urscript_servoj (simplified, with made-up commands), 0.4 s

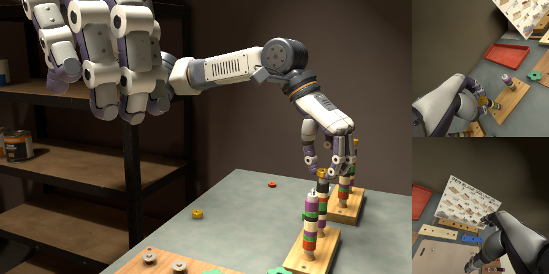R joints 79 6 -67 80 -140 94 -118, 633 53 356, 0 0 -100, 100 0 0, 96, tips 15 -12 123, 21 106 124, 4 106 125, -13 107 122, -28 104 102. L joints 9 49 8 85 52 -66 -9, 537 540 151, -1 1 -100, -100 -2 1, 17, tips 16 -31 124, 24 -63 125, 6 -63 126, -10 -40 59, -21 -40 53. Torso joints 855. Camera 870 -72 387, -70 67 -25, 69 72 0
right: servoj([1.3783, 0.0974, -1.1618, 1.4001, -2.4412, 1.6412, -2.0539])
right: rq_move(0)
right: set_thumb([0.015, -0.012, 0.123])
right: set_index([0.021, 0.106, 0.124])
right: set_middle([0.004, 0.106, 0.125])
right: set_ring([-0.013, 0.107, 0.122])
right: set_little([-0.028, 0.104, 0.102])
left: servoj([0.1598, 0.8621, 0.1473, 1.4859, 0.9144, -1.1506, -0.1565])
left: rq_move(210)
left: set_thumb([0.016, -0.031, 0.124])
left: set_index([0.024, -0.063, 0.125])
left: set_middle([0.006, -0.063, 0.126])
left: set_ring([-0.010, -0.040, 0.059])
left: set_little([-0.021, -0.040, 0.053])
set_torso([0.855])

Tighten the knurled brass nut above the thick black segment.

right: servoj([1.3792, 0.0971, -1.1617, 1.4004, -2.4409, 1.6425, -2.0538])
left: servoj([0.4896, 0.8989, -0.0320, 1.0352, 1.3915, -1.4447, -1.2174])
left: rq_move(250)
left: set_thumb([0.015, -0.043, 0.120])
left: set_index([0.023, -0.056, 0.123])
left: set_middle([0.005, -0.055, 0.123])
left: set_ring([-0.010, -0.041, 0.057])
left: set_little([-0.022, -0.041, 0.051])
